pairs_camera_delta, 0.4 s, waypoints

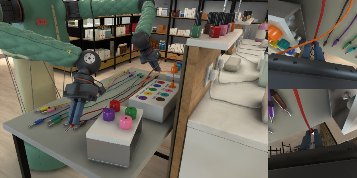R -196 103 648, -17 94 -28, 87 1 -49, 12. L 133 -116 1148, 49 66 58, -76 -1 65, 12. Camera 425, 4 -92 -39

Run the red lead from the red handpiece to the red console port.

R: position x=+35 y=-58 z=-12 rotation rx=+7.2 ry=+14.7 rz=-23.7 grip=-12 | L: position x=+13 y=-62 z=-60 rotation rx=-27.5 ry=-7.4 rz=-5.9 grip=-12
